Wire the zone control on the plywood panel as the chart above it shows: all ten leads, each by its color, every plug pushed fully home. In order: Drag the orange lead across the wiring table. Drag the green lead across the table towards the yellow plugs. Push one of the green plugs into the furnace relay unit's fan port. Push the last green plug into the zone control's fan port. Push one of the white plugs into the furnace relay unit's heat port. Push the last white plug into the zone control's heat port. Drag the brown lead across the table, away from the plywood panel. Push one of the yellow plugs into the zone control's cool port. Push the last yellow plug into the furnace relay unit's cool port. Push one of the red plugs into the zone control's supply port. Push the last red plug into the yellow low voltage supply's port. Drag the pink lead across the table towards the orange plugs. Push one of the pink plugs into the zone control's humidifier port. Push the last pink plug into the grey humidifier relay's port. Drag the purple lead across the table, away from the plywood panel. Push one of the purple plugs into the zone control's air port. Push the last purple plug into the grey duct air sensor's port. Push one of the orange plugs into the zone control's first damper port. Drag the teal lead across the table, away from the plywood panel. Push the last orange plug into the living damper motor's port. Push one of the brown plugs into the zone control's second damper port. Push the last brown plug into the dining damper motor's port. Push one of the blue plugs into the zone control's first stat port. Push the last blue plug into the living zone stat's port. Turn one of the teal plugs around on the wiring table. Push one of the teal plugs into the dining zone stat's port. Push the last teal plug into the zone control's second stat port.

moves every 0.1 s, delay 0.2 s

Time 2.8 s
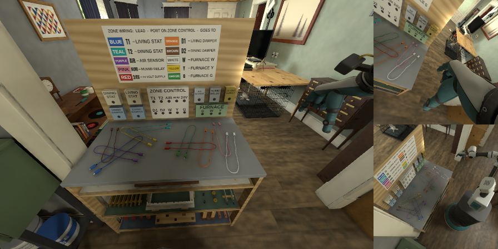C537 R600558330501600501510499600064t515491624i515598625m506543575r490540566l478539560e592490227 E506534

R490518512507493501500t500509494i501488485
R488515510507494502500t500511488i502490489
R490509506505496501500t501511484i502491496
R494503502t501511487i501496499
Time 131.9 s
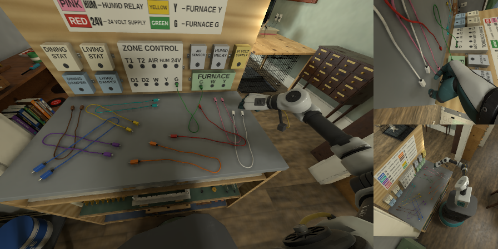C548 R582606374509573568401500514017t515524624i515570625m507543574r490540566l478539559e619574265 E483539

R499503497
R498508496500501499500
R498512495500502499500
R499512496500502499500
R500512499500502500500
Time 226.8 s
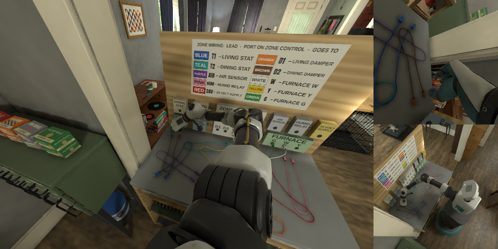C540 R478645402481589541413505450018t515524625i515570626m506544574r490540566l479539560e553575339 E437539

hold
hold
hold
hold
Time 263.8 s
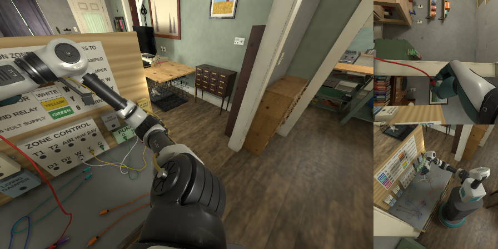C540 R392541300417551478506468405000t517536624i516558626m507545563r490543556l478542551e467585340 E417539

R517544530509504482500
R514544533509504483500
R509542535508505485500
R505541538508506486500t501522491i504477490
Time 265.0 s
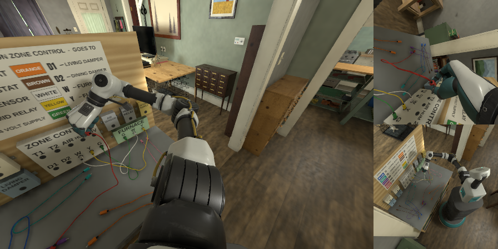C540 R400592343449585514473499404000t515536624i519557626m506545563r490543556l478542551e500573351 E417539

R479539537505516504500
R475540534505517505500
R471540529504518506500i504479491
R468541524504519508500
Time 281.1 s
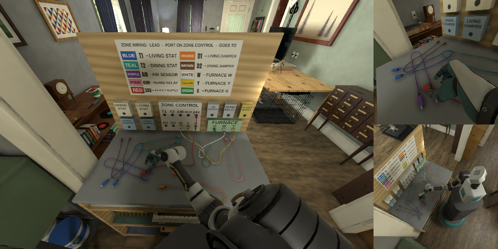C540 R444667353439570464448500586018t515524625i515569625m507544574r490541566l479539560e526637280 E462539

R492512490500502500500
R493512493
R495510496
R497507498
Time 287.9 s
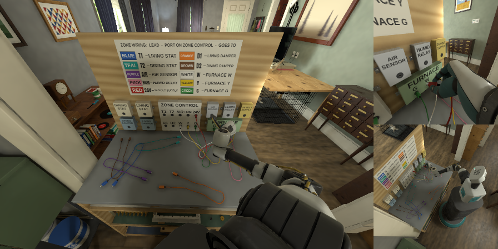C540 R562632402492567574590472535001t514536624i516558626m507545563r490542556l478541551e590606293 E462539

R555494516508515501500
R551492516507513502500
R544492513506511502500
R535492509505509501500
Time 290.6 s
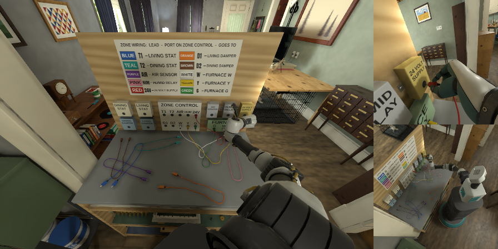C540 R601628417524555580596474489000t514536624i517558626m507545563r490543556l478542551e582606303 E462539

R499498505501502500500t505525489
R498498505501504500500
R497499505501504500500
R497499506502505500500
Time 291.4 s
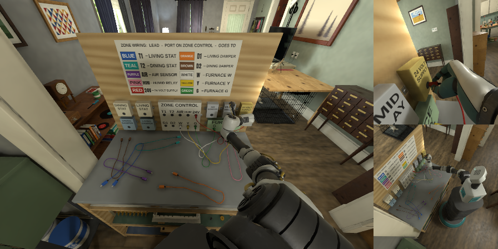C540 R601628421531553579595474480000t512538623i517559626m507545563r490543556l478542551e572609309 E462539

hold
hold
hold
R497500503501501500500
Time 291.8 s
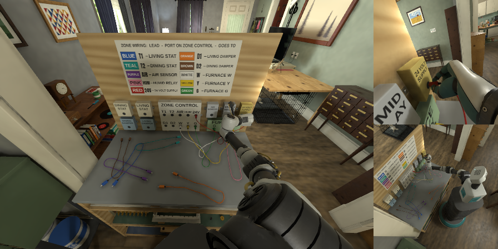C540 R601628422532552579594474478000t512538623i517559626m507545563r490543556l478542551e569610311 E462539

R496501502502502500500t510523491
R496501502502503500500
R497500503
R497499505501501500500
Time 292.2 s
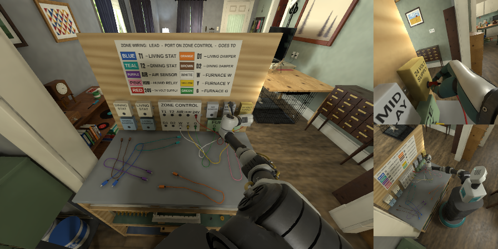C540 R601628422534551579594474476000t513538624i517559626m507545563r490543556l478542551e568610311 E462539

R498499506
R498499508501500500500
R499499510
hold
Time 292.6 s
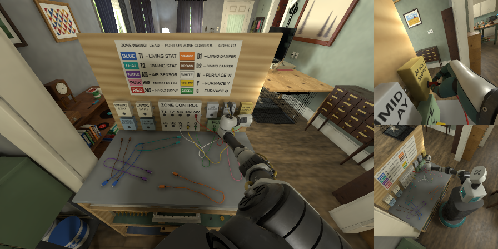C540 R601628422536551578593474474000t514538624i517559626m507545563r490543556l478542551e566611312 E462539

hold
R498500505t504523491
hold
hold
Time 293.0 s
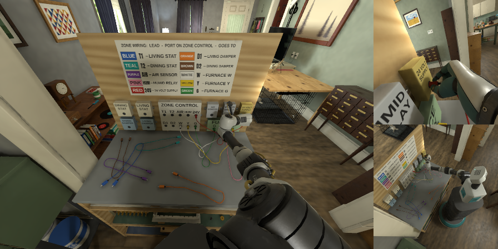C540 R601628423536550578593474473000t513538624i517560626m507545563r490543556l478542551e564610314 E462539

hold
R499500503t503511496i501486495
R499499501500500500500t500499500i500499500
R499499499t500498500i500502500
R499498497t500496500i500503500
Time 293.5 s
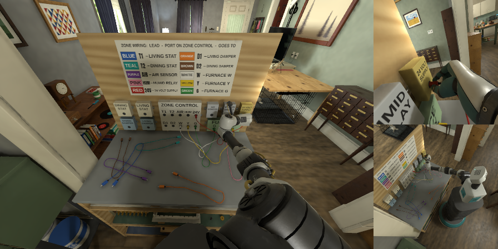C540 R601628423536550579593474474000t511539624i516561626m507545563r490543556l478542551e565610313 E462539

R500494494t502488500i500508499m500500502r500499502l500499501
R501489492t502488501i499510499m500498506r500500504l501497503
R501484489502501499500t503491500i499506499m500498508r500499503l500499503
R501483485i499501500m499499507r500497504l500500504
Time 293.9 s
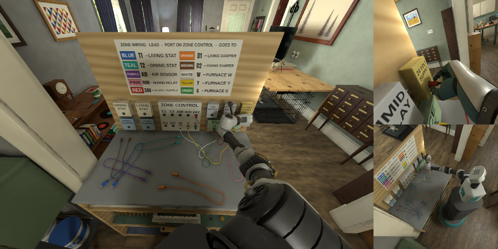C540 R601627421536550578593474473011t512530624i516567626m507545565r490542557l478541551e566610310 E462539

R498480479t501499500i499498500m499500505r500498504l501499505
R495479475r500499504l501500503
R490481475499499500500
R488485477498499500500i500499500r500500502l500500502
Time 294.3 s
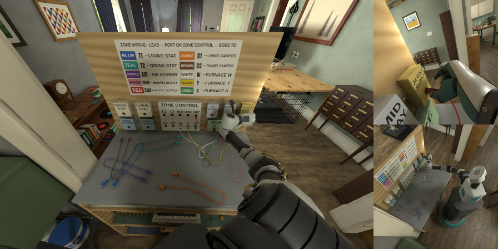C540 R601621415537549579592474472017t514525624i515571625m506543573r490540563l478539557e574609307 E462539

R490490485r500500502
hold
hold
hold
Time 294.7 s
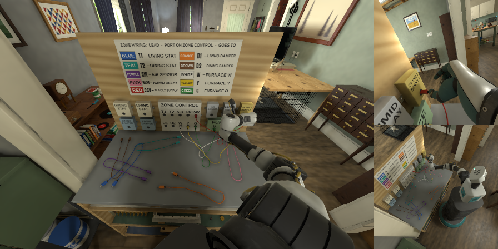C540 R597617409537550579593474474017t514525624i515570625m506543574r490540566l478539559e583604303 E462539

B501501496
B504505483
B507511466
B511516450
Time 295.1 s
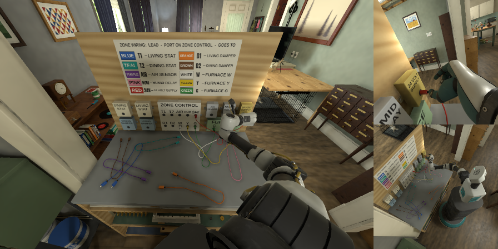C540 R597617408537550578593474473017t514525624i515570625m506543574r490540566l478539559e583604303 E462539

B514519439
B516521432
B515521432
B514519438
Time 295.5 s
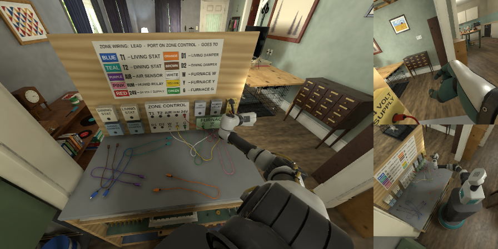C540 R596616408537550578593474473017t514525624i515570625m506543574r490540566l478539559e583604305 E462539

B511516449
B508511465
B503505484
hold
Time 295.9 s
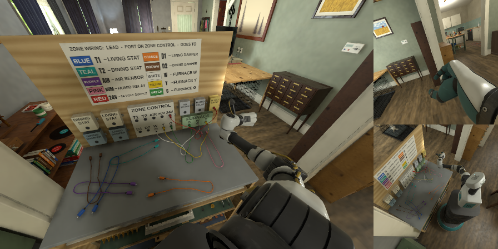C540 R598617409537550578593474474017t514525624i515570625m506543574r490540566l478539559e584604305 E462539

R501499499
hold
hold
hold
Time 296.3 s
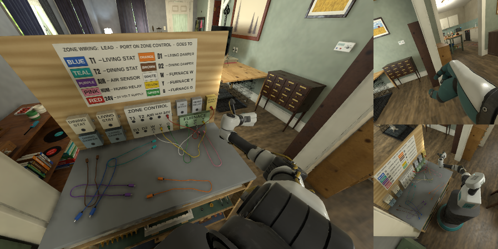C540 R597617409537550578593474474017t514525624i515570625m506543574r490540566l478539559e583604303 E462539

hold
hold
hold
R490507494495498500500
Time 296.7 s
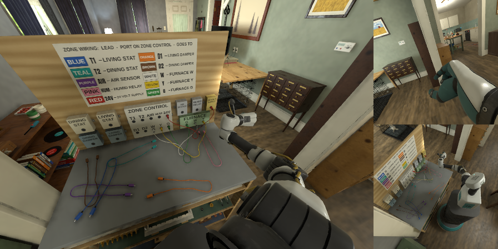C540 R597617408537550578593474473017t514525624i515570625m506543574r490540566l478539559e584604303 E462539

R480516489490495500500
R470524483485493501500
R467527481483492501500
R466529478482492501500
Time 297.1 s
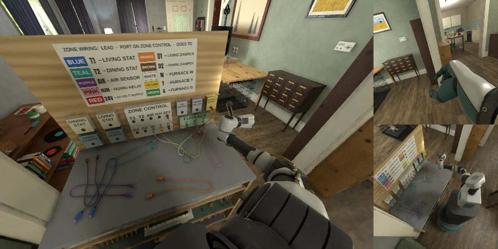C540 R592621406534557575594472479017t514525624i515570625m506543574r490540566l478539559e583605302 E462539

R466529478481491501500
R467528477481491502500
R468527476481490502500
R468528475482490502500
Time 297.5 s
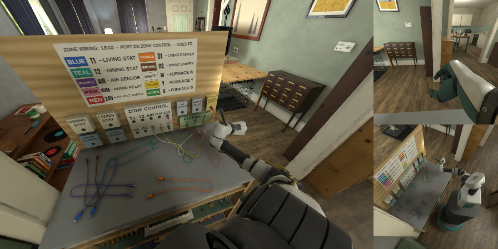C540 R580633398525574563596471497017t514525624i515570625m506543574r490540566l478539559e581611298 E462539

R468527474482490502500
R469526474482490503500
R470525473482490503500
R471525472482490503500
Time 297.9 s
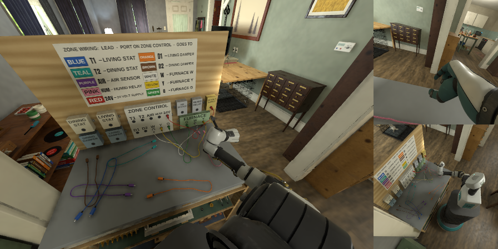C540 R567645388516587546595475516017t514525624i515570625m506543574r490540566l478539559e577618293 E462539

R470525471482490503500
R471525471482489503500
R472524472483489503500
R474522473484490503500
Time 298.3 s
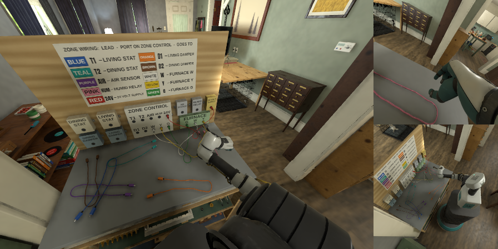C540 R556655376507596526593484533017t514525624i515570625m506543574r490540566l478539559e572624288 E462539

R477519475486492503500
R481514480488493502500
R486510485491495502500
R491505492495497501500
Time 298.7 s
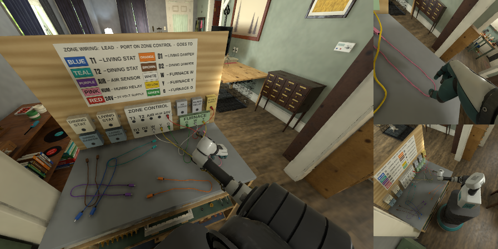C540 R547664366501600506588496547017t514525624i515570625m506543574r490540566l478539559e566629283 E462539

hold
hold
hold
hold
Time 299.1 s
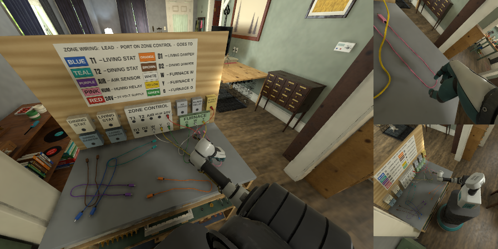C540 R544666363500600500587500550017t514525624i515570625m506543574r490540566l478539559e563631281 E462539

Rt501498500i500501500
R499498499t500491502i499510502
Rt500478502i499523501
Rt500470499i500530498
Rt501474497i501524496
hold
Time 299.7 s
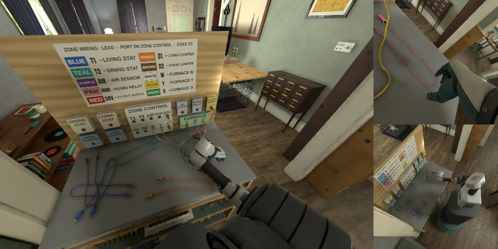C540 R544666363500600500587500550041t514509626i514588627m506543574r490540566l478539559e563631281 E462539

Rt500493498
Ri500501500
hold
hold
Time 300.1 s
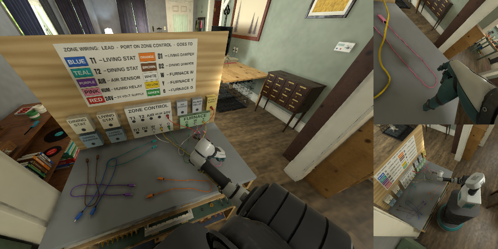C540 R544666363500600500587500550071t515488623i515606623m506543574r490540566l478539559e563631281 E462539

hold
Rt500502501i500499501
Rt500516501i500488502
Rt500517499
Rt500513497i500486495
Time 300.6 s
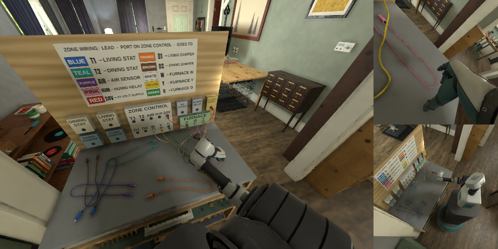C540 R544666363500600500587500550069t515489623i515604624m506543574r490540566l478539559e563631281 E462539

Rt501508492i500488491
Rt501511485i501487483
Rt501510486i501489487
Rt500511491i501490493
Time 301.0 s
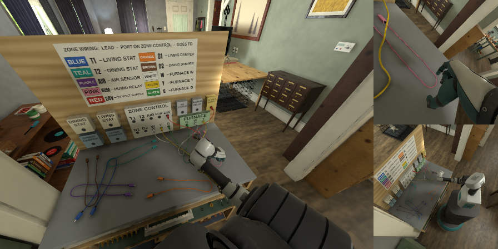C540 R544666363500600500587500550040t516509618i515584618m506543574r490540566l478539559e563631281 E462539

Rt501510497i501490499
Rt501509499i501495500
Rt501507500i501495500
Rt499497500i500498499
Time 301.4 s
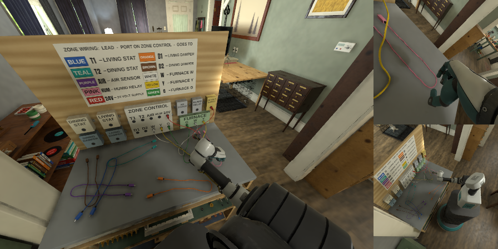C540 R544666363500600500587500550019t517523607i517570608m506543574r490540566l478539559e563631281 E462539

Rt500500498i501493497m500500498r500501498l501500498
Rt500501500i500498500m500500501r500501500l501500500
Ri500500501m500500501r500500501
Rt500501500i500499500r500500501
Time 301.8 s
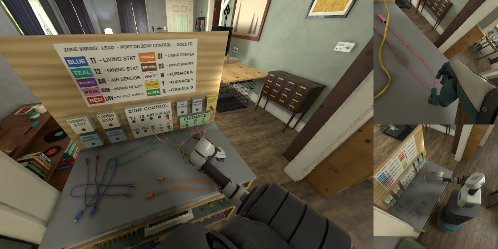C540 R544666363500600500587500550014t517525606i518565606m506543573r490541565l479540558e563631281 E462539

Rt501506498i501494498m500500497r500500498l500500498
R499503499500501500500t501501500i500501500m500501500r500499500l500499500
R499510499500504500500t500500501m500500501r500500501
R498517499500506500500l500500501
